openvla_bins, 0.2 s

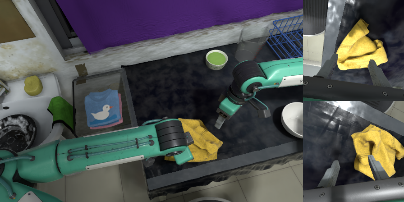R 259 65 724, -5 63 77, -72 51 -47, 63. L 103 156 673, 28 33 90, -37 -83 42, 68. Base. Camera 1536, -6 -53 -85

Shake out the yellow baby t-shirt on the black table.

123 134 135 126 123 122 139 133 139 134 133 139 144 150 128 128 128
